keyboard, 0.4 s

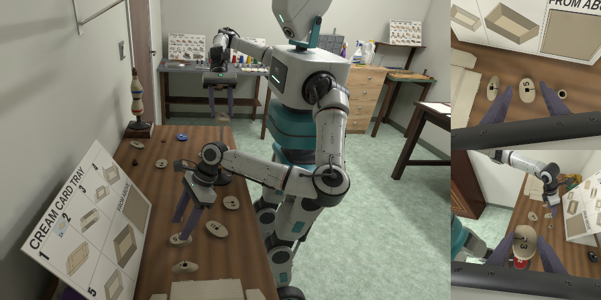R 13 381 962, 12 69 -71, -99 0 -17, 55. L -95 611 612, -35 92 -17, -44 0 90, 66. Base. Camera 667, 3 48 88, 100 -7 0

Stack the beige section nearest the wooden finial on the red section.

R> f5 x10
